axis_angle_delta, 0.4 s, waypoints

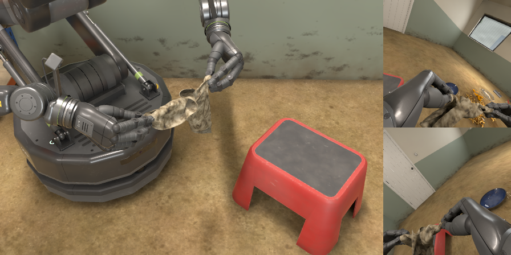R 468 -92 550, 24 91 -34, 97 -26 0, 0, tips 15 41 125, 21 51 126, 6 49 126, -12 47 122, -28 49 109. L 470 92 550, 24 -91 -34, -97 -26 0, 0, tips 15 -42 125, 22 -50 126, 6 -50 126, -12 -47 122, -27 -49 109. Camera 967 -396 1103, -54 46 -71, 67 74 -3

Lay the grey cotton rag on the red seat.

right position: 0.1 -1.3 0.0; thumb: 0.6 4.5 -2.7; index: -0.3 -2.6 -1.3; middle: -0.1 -1.3 -0.8; ring: 0.0 0.0 0.0; little: 0.0 0.1 0.0
left position: 0.0 1.2 0.0; thumb: 0.7 -4.4 -2.7; index: -0.4 2.6 -1.4; middle: -0.1 1.3 -0.8; ring: 0.0 0.0 0.0; little: 0.0 0.0 0.0
